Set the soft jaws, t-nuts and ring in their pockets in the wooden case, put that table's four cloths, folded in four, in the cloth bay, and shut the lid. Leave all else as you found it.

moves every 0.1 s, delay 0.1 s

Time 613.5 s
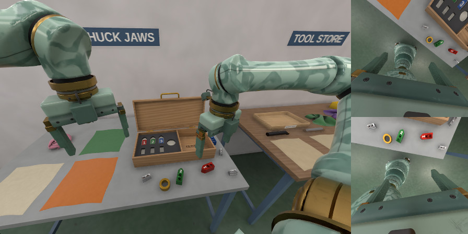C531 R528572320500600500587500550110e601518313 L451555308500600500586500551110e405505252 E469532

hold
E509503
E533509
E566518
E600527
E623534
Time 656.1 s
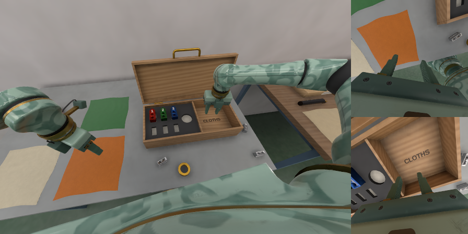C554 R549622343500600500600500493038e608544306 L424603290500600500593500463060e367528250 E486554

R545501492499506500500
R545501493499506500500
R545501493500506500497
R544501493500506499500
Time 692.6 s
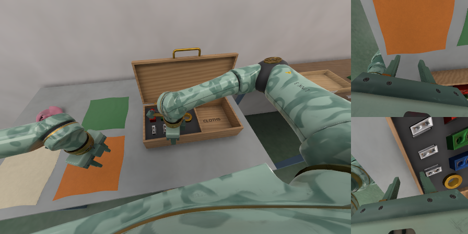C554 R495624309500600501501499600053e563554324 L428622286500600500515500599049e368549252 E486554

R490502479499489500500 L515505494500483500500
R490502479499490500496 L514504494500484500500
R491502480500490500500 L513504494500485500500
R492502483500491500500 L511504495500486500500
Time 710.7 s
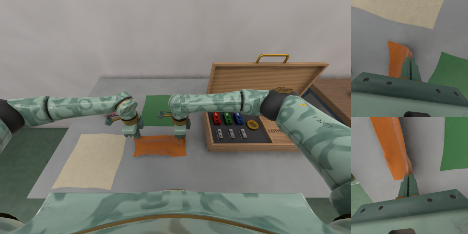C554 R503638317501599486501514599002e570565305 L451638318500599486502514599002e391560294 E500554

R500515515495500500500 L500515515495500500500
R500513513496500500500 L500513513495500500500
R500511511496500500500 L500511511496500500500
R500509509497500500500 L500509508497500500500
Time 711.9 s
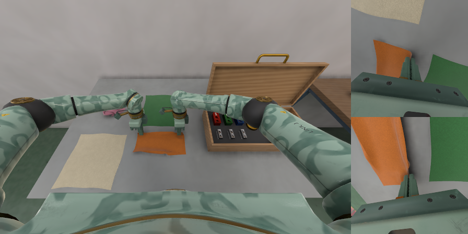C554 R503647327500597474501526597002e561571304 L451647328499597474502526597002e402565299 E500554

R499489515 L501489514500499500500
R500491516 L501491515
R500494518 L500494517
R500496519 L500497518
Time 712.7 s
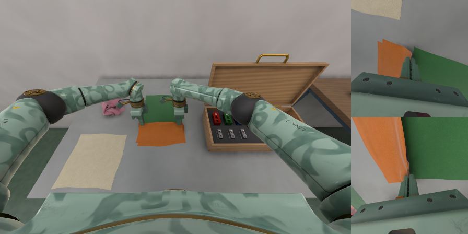C554 R503644341500596474501526596002e551568305 L451644341500597474501526597002e409563304 E500554

hold
hold
hold
R499502501 L500503501
R500505503 L500506502
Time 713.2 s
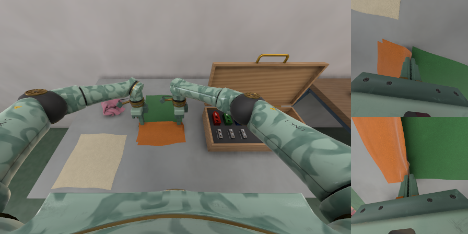C554 R503644341500597474501526597002e550568305 L451644342500597474501526597002e410563304 E500554

R500507503500501500500 L500507502
R500506503 L500506502
R500504501 L500504501
R500501500
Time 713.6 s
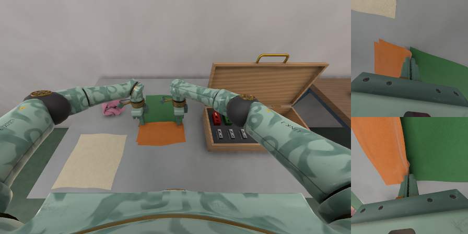C554 R503646342500597474501526597002e547569304 L451647343500597474501526597002e412564304 E500554

hold
L500499500
R500499500500500500524 L500499500500500500524
hold
hold
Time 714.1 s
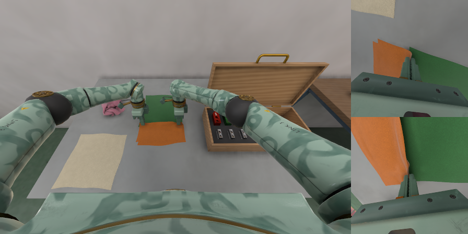C554 R503647342500597474501526597019e547569304 L451647343500597474501526597024e412564304 E500554

hold
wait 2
R500496501 L500497501
R500492502501500500500 L500494502
R500488503 L500491502
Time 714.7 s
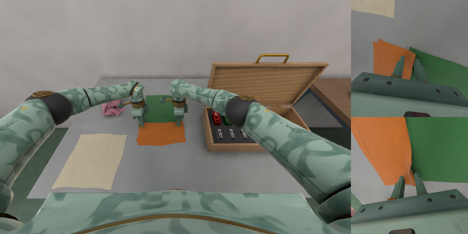C554 R503646343500597474501526597026e547569304 L451646343500597474501526597026e412564304 E500554

R500487503501500500500 L500490502
R498486502502502500500 L500488503501500500500
R497486501502505499505 L499488503
R496488498503510499500 L496487501502500499500
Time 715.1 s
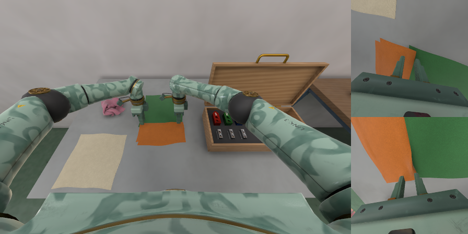C554 R502640344499597477503523597026e550566306 L451642344500597475501525597026e411561305 E500554

R494490496503514499508 L492487499502500499500
R493492494504516499500 L488486497503500500500
R493493494504517499503 L486486496504500500500
R493493493504517499500 L484487494505500500500
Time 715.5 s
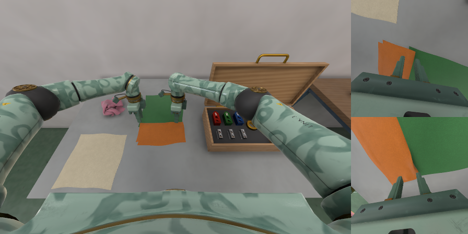C554 R500636343497598482524518596039e555564307 L448636344500598479501521598026e403557303 E500554

R493492493504517499504 L483487493505500500500
R492493494504517499500 L482487493504500500500
R492494494504516499503 L482487493504500500500
R492495494503516499500 L482488494505500500500
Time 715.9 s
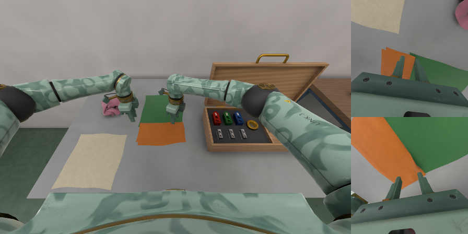C554 R497634340496599489547512588046e558561308 L440631342501599486501514599026e393554298 E500554

R492496493503517499500e500491503 L483488493504500500503
R491498493502517499500 L483490492503500500500
R490499494501517499504 L482492491502500500504
R490500494501517499500 L483494491502500500500
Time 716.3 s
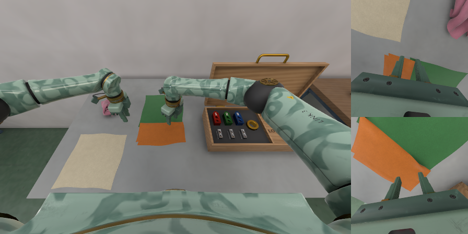C554 R493632338495600494565508576046e558559308 L434627339501600491501509600029e387551293 E500554

R490501494501517498500 L484495491501500501503
R490501493500517498500 L484495491501500501500
R490501493500517499504 L483495491502500500503
R490501493501517499500 L483496491
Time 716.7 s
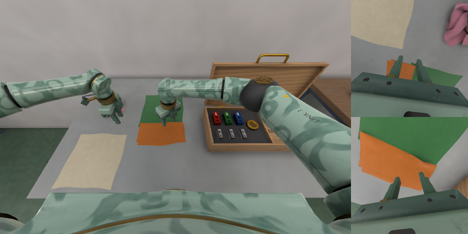C554 R489633336497600496582505557050e554558309 L427625336500600494501506600035e380549288 E500554

R490500494501517499500 L483496491501500500503
R490501494501517499500 L483496491501500500500
R490501494501517499504 L484495491502500500503
R490501494501517498500 L484495491
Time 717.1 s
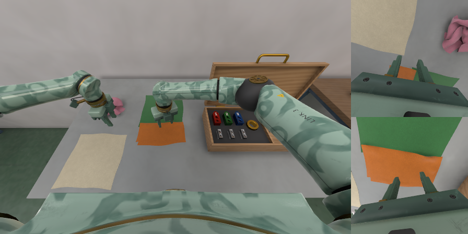C554 R485633333497600498594503535054e551557308 L419623332501600496501504600041e375548281 E500554

R490501494501517498500 L484495491501500500500
R491501494501516499500 L486496491501500500500
R492501495501513499500 L488497493502500500504
R494500496501510499500 L489497494
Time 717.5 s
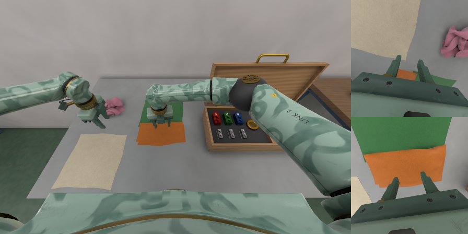C554 R480634331499600499599501511058e546556308 L413621329501600499501501600044e370546275 E500554

R496500496500508500503 L491497495
R498500498500504500500 L495498497
hold
hold
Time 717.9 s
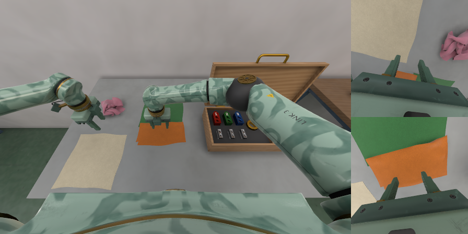C554 R478634330500600500600500499061e544556308 L409620327501600500501500600048e368545271 E500554

hold
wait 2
R500509500
R499519500
R499528500
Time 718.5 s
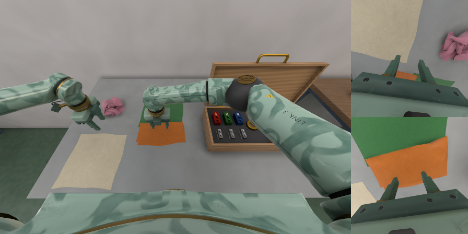C554 R478637330500600500600500499061e542558307 L409620327501600500501500600048e368545271 E500554

R499530501
R500525500501500501500
R500517500
R500511500
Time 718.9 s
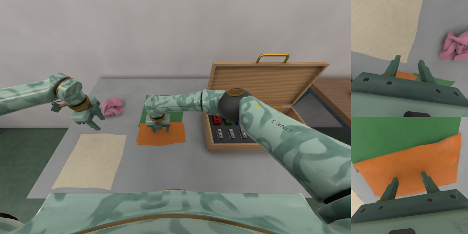C554 R478648330500600500600500499061e540565304 L409620327501600500501500600048e368545271 E500554

R500507500
R500503499
R500502499500500500490
R500502499500500500490
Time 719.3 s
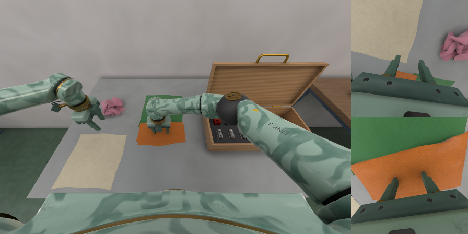C554 R478650330500600500600500499061e539566304 L409620327501600500501500600048e368545271 E500554

R500502499500500500490
R501502499500500500503
R500502499500500500497
hold
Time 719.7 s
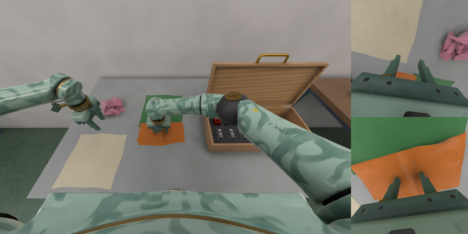C554 R478650330500600500600500499054e540566304 L409620327501600500501500600048e368545271 E500554

hold
hold
R501502500500500500492
hold
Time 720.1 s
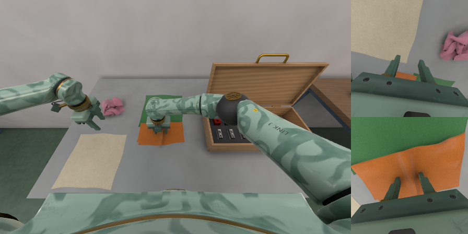C554 R478650330500600500600500499048e539566304 L409620327501600500501500600048e368545271 E500554

R501502499500500500495
hold
hold
R500502499500500500493
